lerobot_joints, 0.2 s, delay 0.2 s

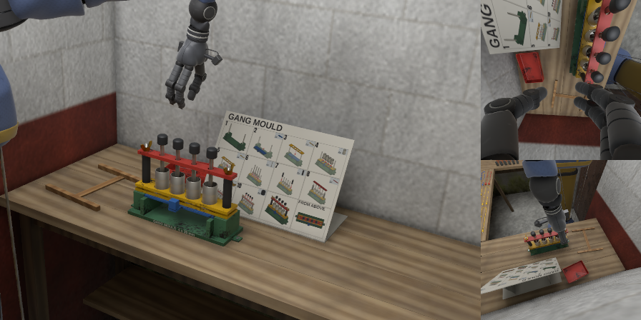R joints 104 40 -110 109 -66 11 -28, 731 -150 340, -2 20 -98, -99 -12 -1, 50, tips 0 -37 176, 15 35 178, -15 36 178. Torso joints 893. Base. Camera -565 -1238 860, 76 52 -39, 58 -81 6
{"j1.pos": 103.7, "j2.pos": 40.4, "j3.pos": -110.2, "j4.pos": 109.0, "j5.pos": -65.9, "j6.pos": 11.1, "j7.pos": -27.8, "grip.pos": 33, "thumb_x.pos": 0.0, "thumb_y.pos": -36.6, "thumb_z.pos": 176.5, "index_x.pos": 15.2, "index_y.pos": 35.4, "index_z.pos": 178.0, "middle_x.pos": -15.2, "middle_y.pos": 36.0, "middle_z.pos": 178.0, "t1.pos": 893.0, "forward.pos": 0.0, "left.pos": 0.0, "turn_left.pos": 0.0}

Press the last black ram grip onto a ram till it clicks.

{"done": true}
